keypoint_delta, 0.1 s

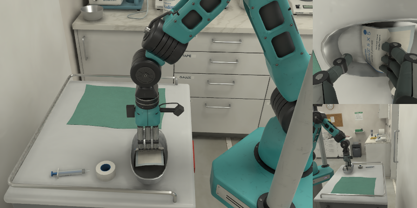R -23 573 652, 1 100 0, 3 0 -100, 38, tips 0 -27 122, 19 26 123, 0 26 123, -19 26 123. Camera 1533, 0 57 82, 100 0 0

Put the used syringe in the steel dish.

R499480500500500505500500496t500501500i500500500m500500500r500500500
